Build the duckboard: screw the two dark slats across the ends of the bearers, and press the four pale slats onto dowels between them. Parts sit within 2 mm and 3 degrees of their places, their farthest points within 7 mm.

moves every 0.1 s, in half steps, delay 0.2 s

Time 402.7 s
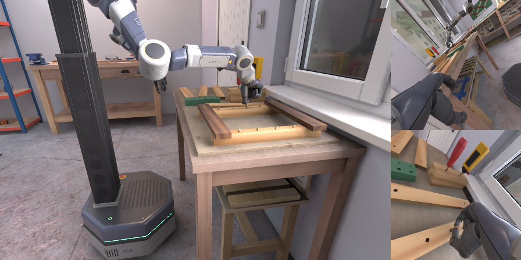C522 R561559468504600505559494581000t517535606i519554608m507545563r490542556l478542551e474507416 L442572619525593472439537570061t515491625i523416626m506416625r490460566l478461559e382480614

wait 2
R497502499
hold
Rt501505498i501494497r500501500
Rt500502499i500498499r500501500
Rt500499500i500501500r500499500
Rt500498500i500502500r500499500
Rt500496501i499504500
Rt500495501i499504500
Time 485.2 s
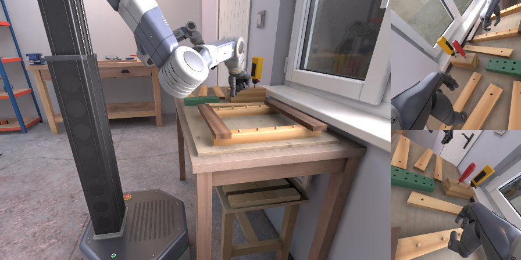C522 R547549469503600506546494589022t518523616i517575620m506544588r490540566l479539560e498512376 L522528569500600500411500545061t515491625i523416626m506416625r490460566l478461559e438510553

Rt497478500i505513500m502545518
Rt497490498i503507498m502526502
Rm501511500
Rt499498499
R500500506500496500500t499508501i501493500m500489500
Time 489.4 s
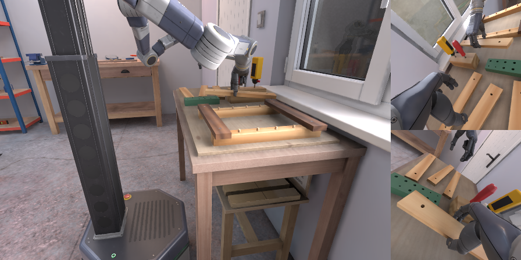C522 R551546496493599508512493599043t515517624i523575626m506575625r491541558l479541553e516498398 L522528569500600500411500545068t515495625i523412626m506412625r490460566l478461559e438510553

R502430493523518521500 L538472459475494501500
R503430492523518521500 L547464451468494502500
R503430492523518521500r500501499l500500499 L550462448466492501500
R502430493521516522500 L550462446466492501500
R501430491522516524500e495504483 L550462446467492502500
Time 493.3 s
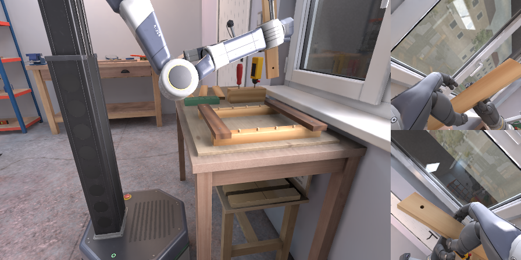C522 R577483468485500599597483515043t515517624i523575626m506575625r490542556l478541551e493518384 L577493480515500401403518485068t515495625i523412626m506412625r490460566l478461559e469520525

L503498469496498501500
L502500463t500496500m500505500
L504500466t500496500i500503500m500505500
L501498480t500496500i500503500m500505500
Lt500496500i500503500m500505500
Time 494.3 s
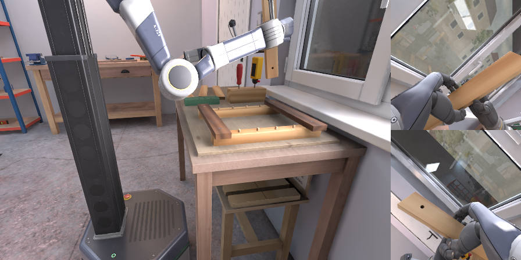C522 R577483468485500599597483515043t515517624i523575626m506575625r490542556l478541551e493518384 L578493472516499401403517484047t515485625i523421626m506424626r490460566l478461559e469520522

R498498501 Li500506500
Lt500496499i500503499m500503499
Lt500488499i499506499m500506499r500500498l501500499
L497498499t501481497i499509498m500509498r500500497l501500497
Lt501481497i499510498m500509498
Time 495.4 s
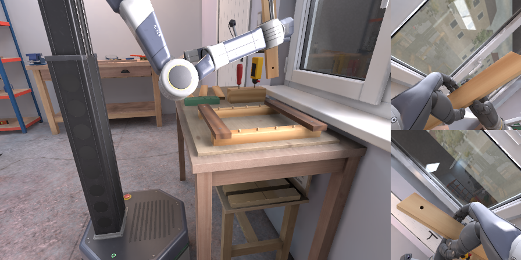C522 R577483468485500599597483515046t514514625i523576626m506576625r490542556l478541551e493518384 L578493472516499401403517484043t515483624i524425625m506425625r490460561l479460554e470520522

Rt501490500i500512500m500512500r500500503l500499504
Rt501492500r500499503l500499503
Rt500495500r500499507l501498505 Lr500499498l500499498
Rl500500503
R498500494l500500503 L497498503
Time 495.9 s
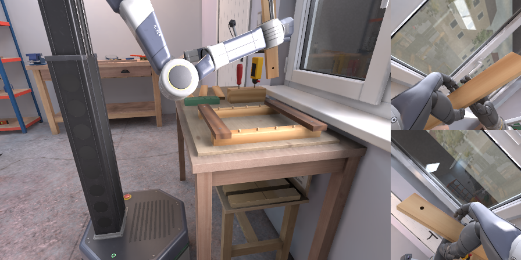C522 R577483468485500599597483515068t515505625i523588626m506588626r490541561l478540555e493518384 L578493472516499401403517484043t514483624i524425625m506425625r490458557l478459552e470520522

R501498476r500500502l500500503 L492500518507500502500r499499499
R505498453497500499500r500500502l500500502 L485504532517498504500
R507496431486496492500l501500501 L471514518524498508500
R509496413474490484500r500500502l501500501e522472453 L461528494531498507500
R506500405467488483500 L459534473533498508500
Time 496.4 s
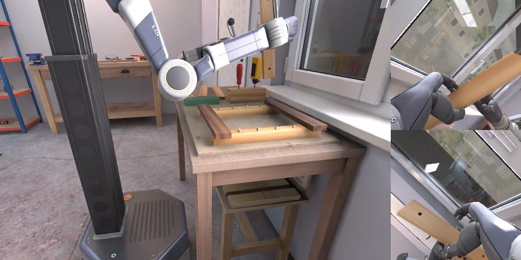C522 R579483456483508598596480518068t515505625i523588626m506588625r490541565l478540559e493517381 L574496477517514402402515485043t514483624i524425625m506425625r490458556l478458551e467521525

R501504405468488485500l500499501 L461534462534498510500
R496508407468490485500 L460534458535498508500
R491512411467490483500 L460536458535498508500
R485518413467488483500e506468455 L460536460535496508500e492502497
R482522415468488485500e500470455 L462536459536498509500
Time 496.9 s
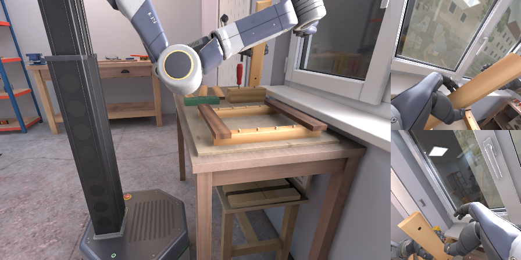C522 R578487430477541588590474535068t515505625i523588626m506588625r490541566l478539560e497509367 L563508466517546413402512487043t514483624i524425625m506425625r490458556l478458551e460523525

R477526419468488485500e494478462 L462536459536498509500
R472532423467488483500e489484466 L462538457533498508500
R466536425467488483500e481490469 L462538457533498508500t504480496r500499500
R463536428468490485500e478492470 L462536457536496509500
R460540432468490485500e474496472 L460536460535496508500
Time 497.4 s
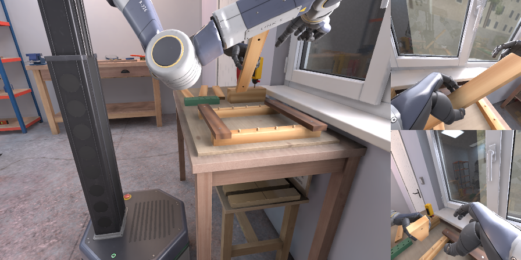C522 R570497406477569569581475552068t515505625i523588626m506588625r490541566l478539560e493504357 L553520455514574434401508488043t515483624i524425625m506425625r490457556l478458551e460524522

R460542432467488483500 L462538459535498508500
R460542432468488485500 L462538459536498509500
R458542433468488485500 L462538459536498509500
R458542433468490485500 L462538457533498508500
R459542434468490485500 L463538456533498508500t501480496
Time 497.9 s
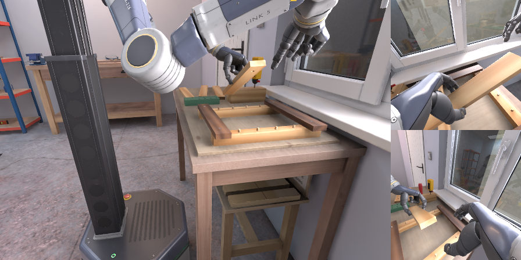C522 R561509388482588545573481566068t515505625i523588626m506588625r490541566l478539560e484505350 L543531445509591460401504487043t516483624i524425626m506425625r490457556l478458551e468522517

R459542434467488483500 L465542460535498508500
R459542434467488483500e456506485 L469546465535496508500
R459542434468490485500 L476552473533496508500
R460540436469490486500 L484554482529498508500
R468532450474492489500 L493544494517500506500
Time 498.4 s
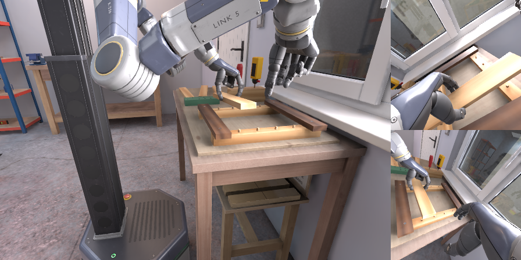C522 R549523366495599512563494578068t515505625i523588626m506588625r490541566l478539560e471508347 L534546436502600496401501485043t516483624i524425626m506425625r490457556l478458551e480518506

R479522468482494492500 L498530501505500502500
R488510485 L497516503
hold
L498498501500500500500
Lt500480496i499511498
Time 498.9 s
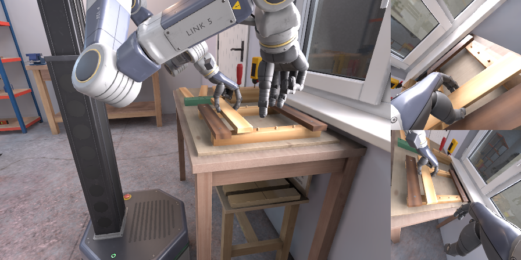C522 R545528359500600500560500580068t515505625i523588626m506588625r490541566l478539560e465510348 L534552435500600501401501484043t516483624i524425626m506425625r490457556l478458551e481517504

hold
hold
hold
hold
L499496503
R499498503 L500496504
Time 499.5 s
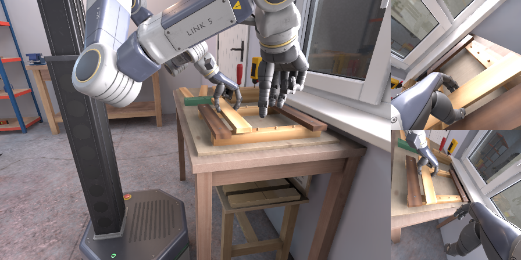C522 R545528359499600501560500580068t515505625i523588626m506588625r490541566l478539560e465509348 L534552435500600501401500484043t515483624i524425626m506425625r490457556l478458551e481517504

hold
hold
L496498501
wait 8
L498500501497500497500
L496504501495500493500e495502510
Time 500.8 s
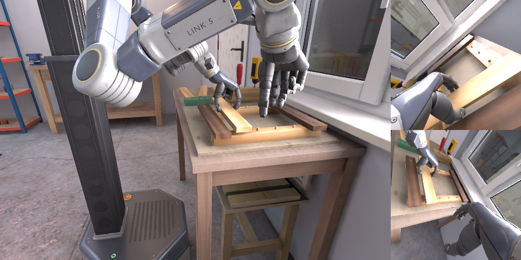C522 R545528359499600501560500580068t515505625i523588626m506588625r490541566l478539560e465509348 L534552436500600501401500484043t515483624i524425626m506425625r490457556l478458551e481517504

L497506503e497500508
L499508503
L498510501
L496510501
L496510501
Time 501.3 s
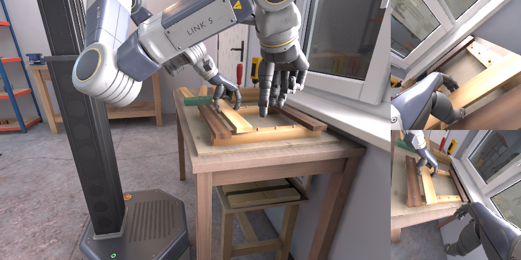C522 R545528359499600501560500580068t515505625i523588626m506588625r490541566l478539560e465509348 L534554436503600499401503484043t515483624i524425626m506425625r490457556l478458551e479518505

L499508503
hold
hold
hold
hold
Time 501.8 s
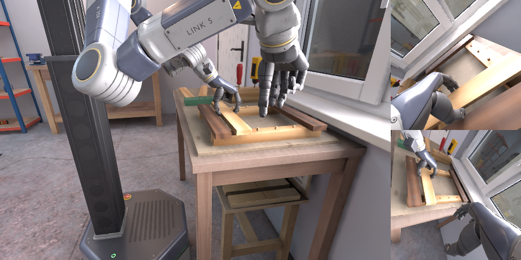C522 R545528359499600501560500580068t515505625i523588626m506588625r490541566l478539560e465509348 L534555436503600499401503484043t515483624i524425626m506425625r490457556l478458551e479518506

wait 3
Lt501490499i499505499m500505499
L496496501t500499500i500501500m500501500
L496486501t500501500i500498500m500498500
L498476501t500502500i500498500m500498500
R496498501499500498500 L498470501
R496498501 L497472503
L497484503i500499500r500502503l500502504
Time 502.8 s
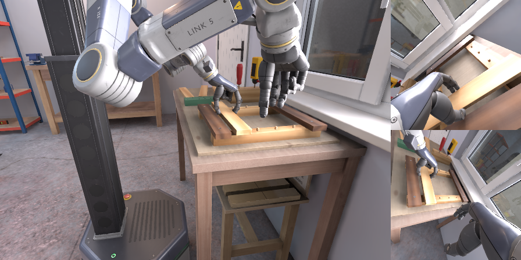C522 R545528359500600500560500580068t515505625i523588626m506588625r490541566l478539560e465509348 L534551436503600499401503485047t515485624i524423626m506423625r490457556l478458551e480518505

Lt500499500r500503504l500501503
Lr500502507l501502506
Ll501500503
L497498503t500496500i500505500m500505500r500500506l501501505
L495492519t500488500i500512500m500512500
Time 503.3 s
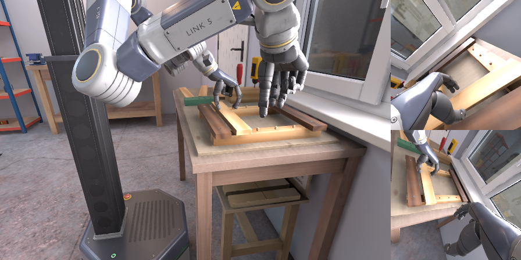C522 R545528359500600500560500580068t515505625i523588626m506588625r490541566l478539560e465510348 L534549436503600499401503484047t515484624i524422626m506423625r490460562l478460556e480517505

L492488540t500488500i500512500m500512500r500500502
L488494567t500489500m500506500e459520544
L483502588t500496500i500506500m500505500e435526553
L481506593t500496500e417528546
L481508583t500494498i499505499m500505498r500500499l500500499
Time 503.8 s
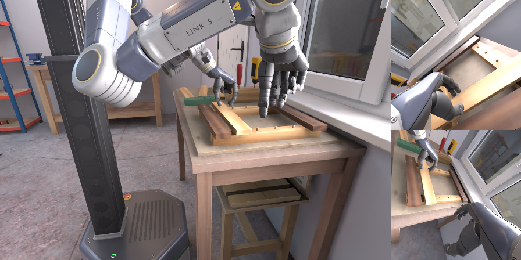C522 R545528359500600500560500580068t515505625i523588626m506588625r490541566l478539560e465510348 L532548450503600499401503484021t515471625i524435626m506435626r490460566l479461560e471522514

L488516552t500498500i500501500m500501500r500501500l501500500
L494526524r500500501l500500501
L499528509r500500501l500500501
L499526503
L497530503
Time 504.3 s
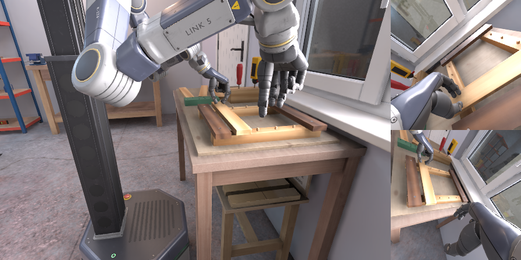C522 R545528359500600500560500580068t515505625i523588626m506588625r490541566l478539560e465509348 L529552462503600499401503485015t515468624i524438626m506438626r490460566l479461560e454526517

L499536503
Lt500502501
L501532502t500503501
L501514504
L501494502t499504502m500501500
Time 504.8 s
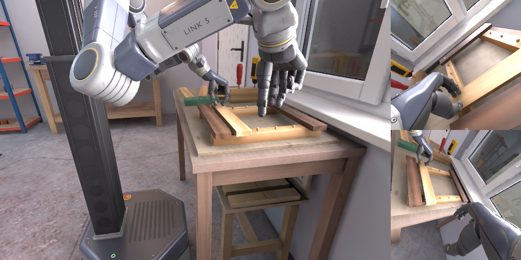C522 R545528359500600500560499580068t515505625i523588626m506588625r490541566l478539560e465509348 L529553462504600498401504485014t515467623i524438626m506437625r490460567l478461560e453527517

L504474488
L505462468
L506474439t500499500e585474488
L511492414t501498499e595468467
L516498404m500499500e588466446
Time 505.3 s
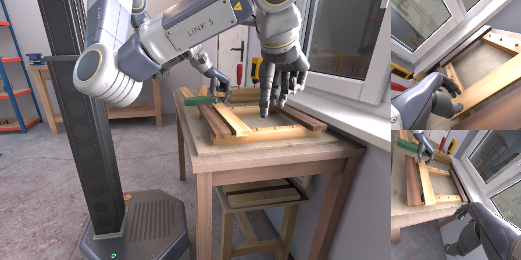C522 R545528359500600500560500580068t515505625i523588626m506588625r490541566l478539560e465510348 L531548454503600499401503485018t514471625i524438626m506438625r490460567l478461560e466523516

L516498399e575464434
L514500400e563462426
L513500402e551462422
L515500402e541460417
L515500402e533458414
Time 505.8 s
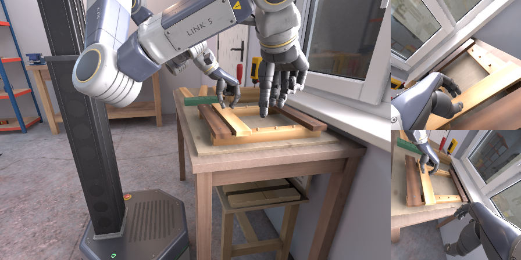C522 R546528359500600500560500580068t515505625i523588626m506588625r490541566l478539560e465510348 L535549429503600500401503484016t515469624i524438626m506437625r490460567l479461560e486513497

L513502409e521458417
L512506420
L506514450
L502524482
L499526498
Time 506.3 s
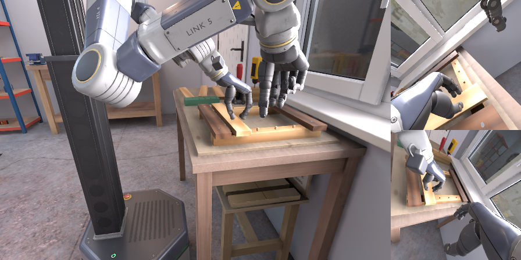C522 R545528359500600500560500580068t515505625i523588626m506588625r490541566l478539560e465510348 L539551403503600500401503484016t515469624i524438626m506437625r490460567l479461560e491503476

L499524503
L498528505
L498534505
L498534507
hold
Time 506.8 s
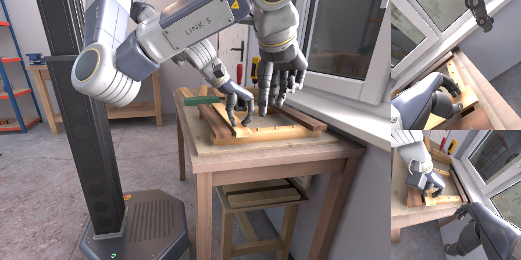C522 R545527359500600500560500580068t515505625i523588626m506588625r490541566l478539560e465509348 L539553402503600498401503485016t514468624i524438626m506437625r490460567l479461560e490503475

L499534509t503501501
hold
Lt504501501
hold
Lt505501502i500499499
hold
Lt506501502i500499500
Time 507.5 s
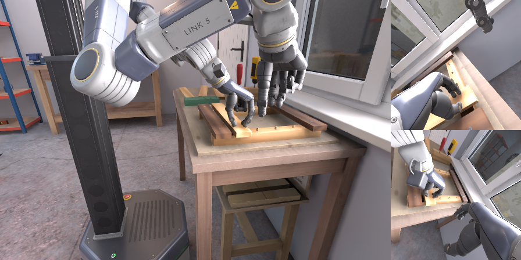C522 R545527359500600500560500580068t515505625i523588626m506588625r490541566l478539560e465510348 L539553402503600497401502485015t513468624i524438625m506438625r490460567l479461560e490503475

hold
L497532510t507502501
L497518508
L498496507
L498464505
L497434503t501501500
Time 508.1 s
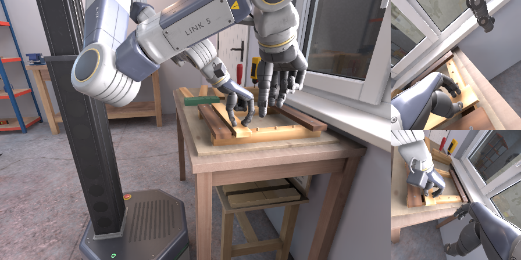C522 R545528359500600500560500580068t515505625i523588626m506588625r490541566l478539560e465510348 L539553403502600499401501484017t518469625i524437625m506437625r490460567l479461560e490504476

L495436504t497499500e517480500
L495456504t496499499
L499478503
hold
Lt499500500
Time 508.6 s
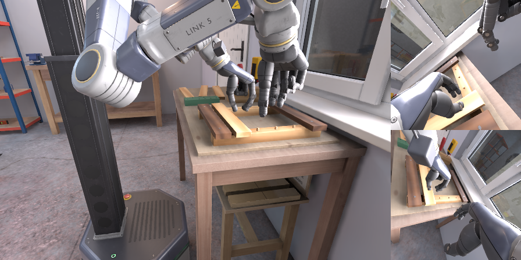C522 R545527359500600500560500580068t515505625i523588626m506588625r490541566l478539560e465510348 L539540403503600499401503484017t516469624i524437625m506437625r490460567l479461560e493500476

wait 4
L496500501
hold
hold
hold
B499503500
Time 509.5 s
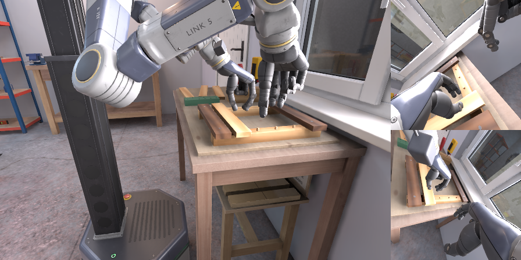C522 R545528359500600500560500580068t515505625i523588626m506588625r490541566l478539560e465510348 L539541403503600499401503484017t515469624i524437625m506437625r490460567l479461560e493500476

B497512500
B493525500
B490538500
B487548501
B485554501
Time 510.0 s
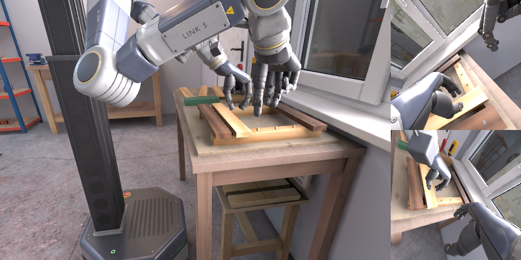C522 R540528371500600501560499580068t515505625i523588626m506588625r490541566l478539560e461510358 L534541414503600499401503484017t515469624i524437625m506437625r490460567l479461560e489501486

B484557501
B485557500
B486553500
B487547501
B489538501
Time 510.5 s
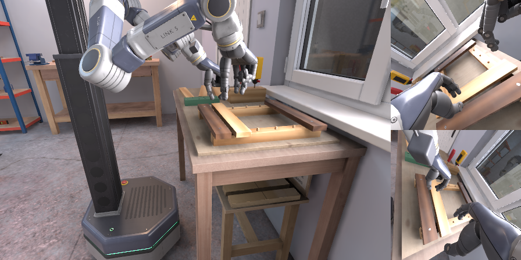C522 R527528401500600500559500580068t515505625i523588626m506588625r490541566l478539560e448510387 L520540445503600499401503484017t515469624i524437625m506437625r490460567l479461560e476500515

B493527500
B496514500
hold
hold
hold
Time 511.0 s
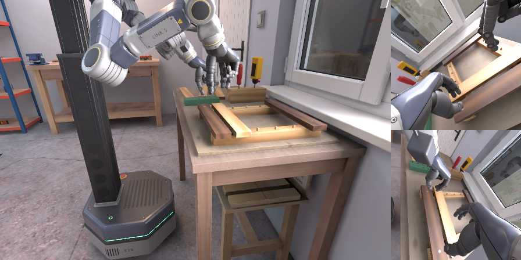C522 R523528411500600500559500581068t515505625i523588626m506588625r490541566l478539560e443510399 L516540454503600499401503484017t515469624i524437625m506437625r490460567l479461560e470500527

hold
hold
hold
hold
hold
